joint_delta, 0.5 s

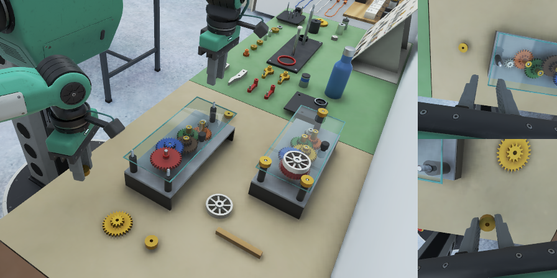R joints 91 65 -95 135 -92 87 -131, 402 -262 73, -1 1 -100, 36 -93 -1, 24. L joints 97 34 -87 113 98 -94 81, 496 94 163, 0 0 -100, 1 -100 0, 30. Torso joints 501. Base. Camera 843 -570 605, -35 67 -65, 85 52 9

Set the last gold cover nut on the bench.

R432502461493409450543476 L495337492342485507503500 T503 B500500500
